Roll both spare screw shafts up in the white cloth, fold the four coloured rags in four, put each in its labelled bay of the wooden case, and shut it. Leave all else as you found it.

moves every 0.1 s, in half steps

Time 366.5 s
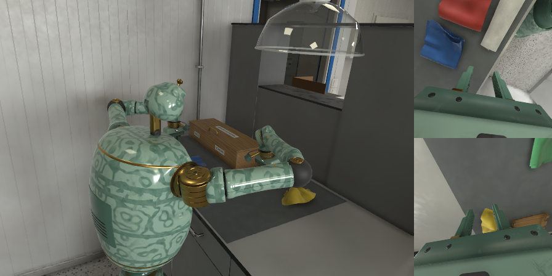C520 R573648528518598510452500588042e573598451 L460653616500600500426500433044e388595606

R516504508502522504500
R520506510502526504500
R524508510502530504500
R526508510502532504500
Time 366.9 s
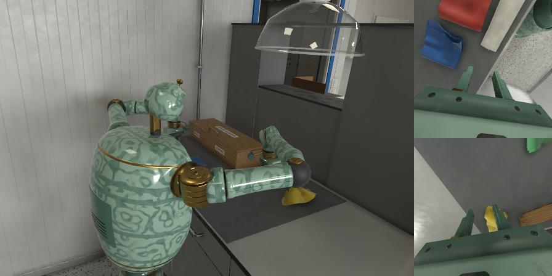C520 R577650530516598508471497596042e573600454 L460653616500600500426500433044e388595606

R524510512504534506500
R524512512504534506500
R524514512502534506500
R522514512502534504500
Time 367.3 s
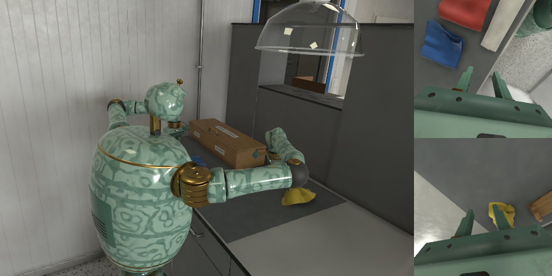C520 R582652532513599506493495600042e573602457 L460653616500600500426500433044e388595606

R522516512504534504500
R522516510504534506500
R522518512502534506500
R522516512502534504500
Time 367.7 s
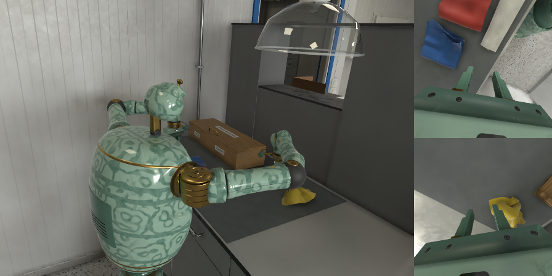C520 R588656535509599505522493597042e573605461 L460653616500600500426500433044e388595606

R522518512502534504500
R520520512500534504500
R520522510500534504500
R520524510500532504500
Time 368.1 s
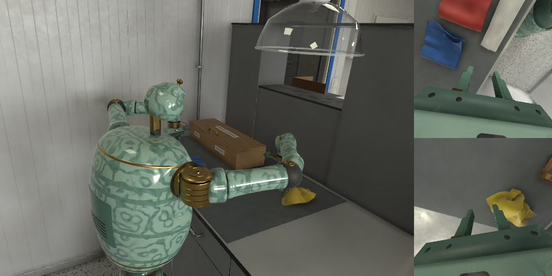C520 R592661538506600503546495588042e572608466 L460653616500600500426500433044e388595606

R520526510500534504500
R518528512498534504500
R518530510498534504500
R518530510500534504500
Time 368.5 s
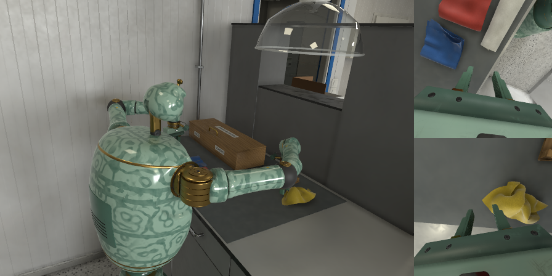C520 R596667540503600500568498574042e570612472 L460653616500600500426500433044e388595606

R516528508500530502500
R512522508500524502500
R508518506500518502500
R506512504500512502500
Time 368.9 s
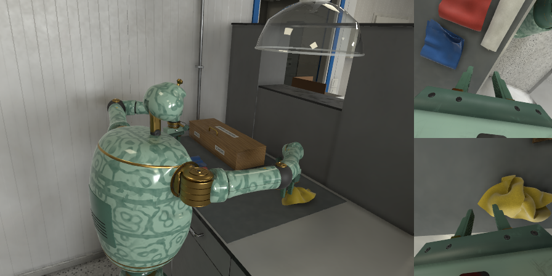C520 R599672542500600500579500561042e567615477 L460653616500600500426500433044e388595606

R502504500500506500500
hold
hold
hold
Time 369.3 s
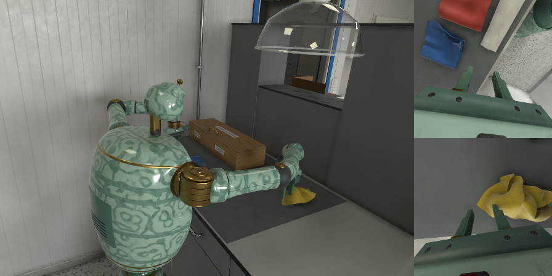C520 R599673542500600500582500558042e567615477 L460653616500600500426500433044e388595606

R498502498
R496504496
R494504494
R492504494502500500500
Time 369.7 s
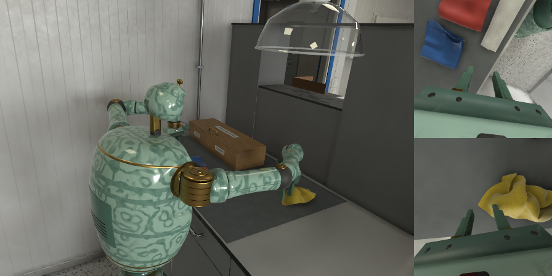C520 R599674542500600500582500558042e568616476 L460653616500600500426500433044e388595606

R492504494
R492504494
hold
R498500498
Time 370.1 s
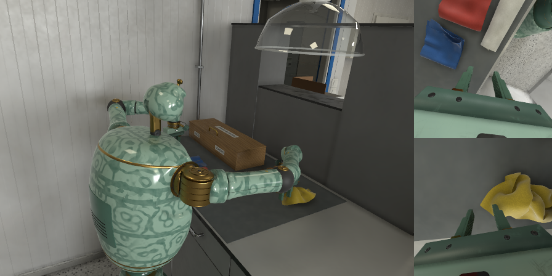C520 R598675541500600501582500558042e569617474 L460653616500600500426500433044e388595606

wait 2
R498504500
R498510500
R498518498
R498522498
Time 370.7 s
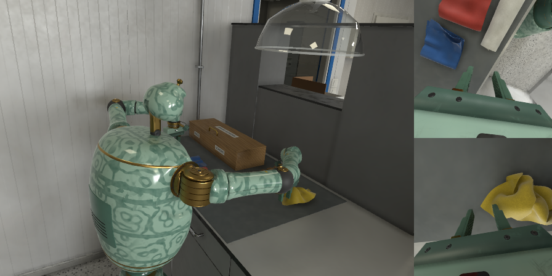C520 R597677541500600500582500558042e569618474 L460653616500600500426500433044e388595606

R498522498
R498518500
R500514500498500500500
R500510498
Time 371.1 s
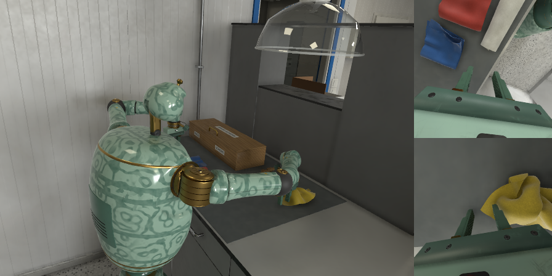C520 R597681541500600500582500558042e568620475 L460653616500600500426500433044e388595606

R498504498
hold
hold
hold
R500500500
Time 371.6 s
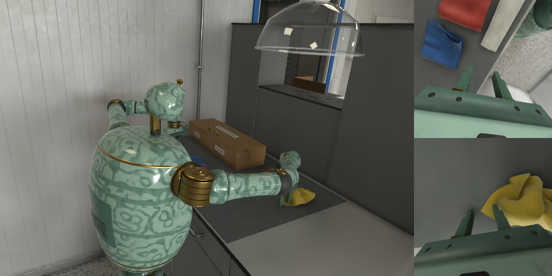C520 R597682540500600499582500558042e568620475 L460653616500600500426500433044e388595606

R500504500
R500506498
R500506498
R500506498
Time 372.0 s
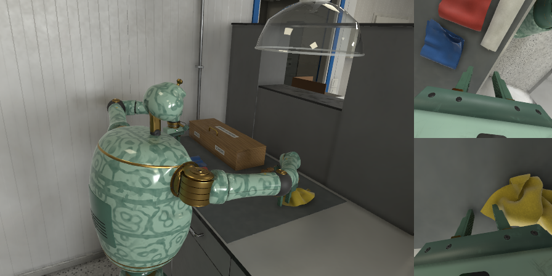C520 R597683540500600500582500558042e568621475 L459653616500600500426500433044e388595606

R500508498500500500500
hold
hold
R500506498
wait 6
R500506498500500500500
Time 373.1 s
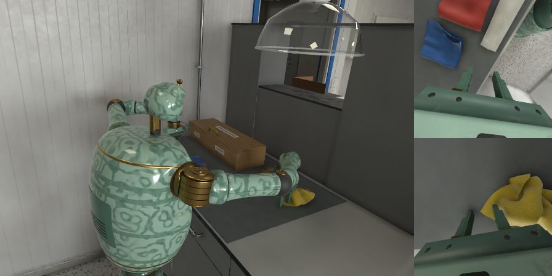C520 R597683541500600500582499558042e568621474 L459653616500600500426500433044e388595606

hold
hold
hold
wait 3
R500506498500500500500
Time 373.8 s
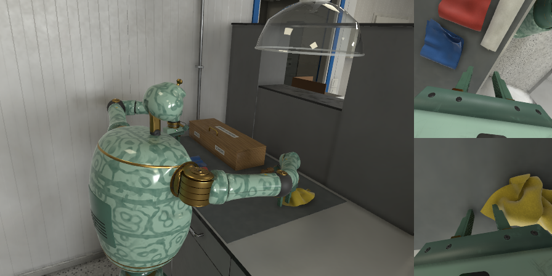C520 R597683541501600501582499558042e568621474 L459653616500600500426500433044e388595606

R500508500500500498500
R500506500
hold
hold
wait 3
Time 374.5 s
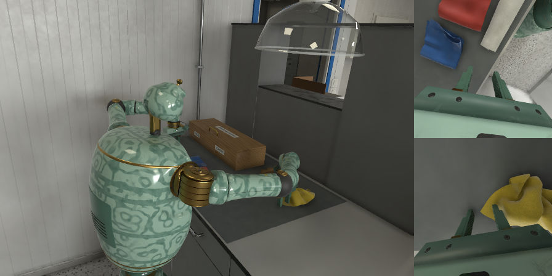C520 R597683541502600501582498558042e568621473 L459653616500600500426500433044e388595606

R500506498500500500500
hold
R500506500500500500500
hold
R502506500500500500497
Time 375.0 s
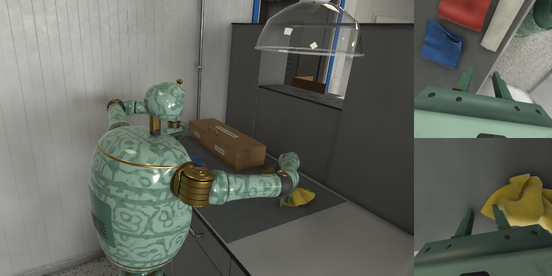C520 R597683541502600502582497558042e568621473 L459653616500600500426500433044e388595606

R504506502
R504508502500500500495
R506506502
R504506502500500500494
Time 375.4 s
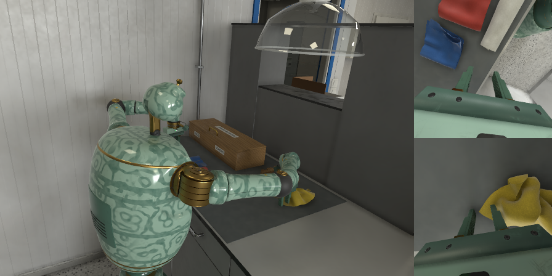C520 R598683541503600502581497558029e568621473 L459653616500600500426500433044e388595606

R506506504
R504506504498500500496
R506506504
R504506502500500500494
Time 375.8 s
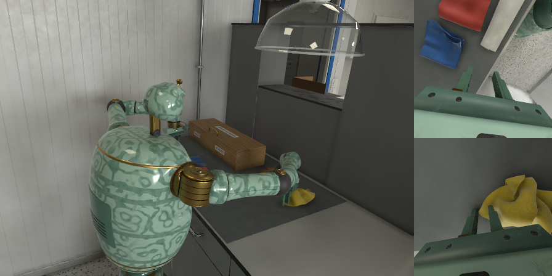C520 R599683542503600502582497558018e568621475 L459653616500600500426500433044e388595606

R506506504
R504506502500500500496
R506506504
hold
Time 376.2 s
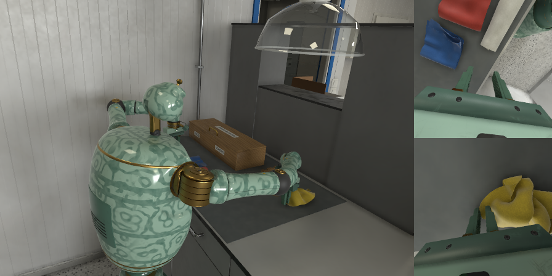C520 R600683542503600502582497558013e567621476 L459653616500600500426500433044e388595606

hold
hold
R504506502500500500497
hold
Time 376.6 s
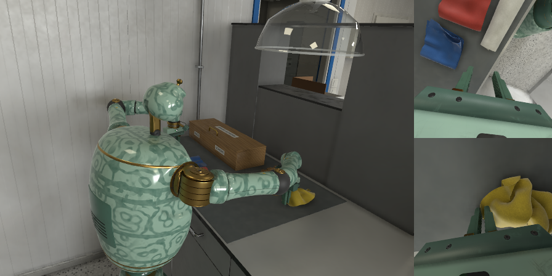C520 R600683542503600502582497558009e567621477 L459653616500600500426500433044e388595606

R504506502500500500497
R506506504
hold
R504506504
